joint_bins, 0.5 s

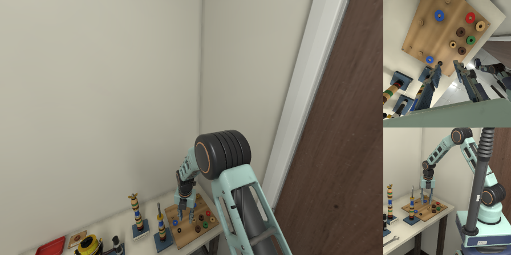R joints -34 41 1 102 -1 36 36, 438 286 105, 0 0 -100, -1 -100 0, 41. Torso joints 393. Base. Camera 10 156 799, 90 21 -38, 22 -97 0

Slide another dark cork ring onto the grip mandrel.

152 141 128 140 128 102 109 75 128 128 128 128
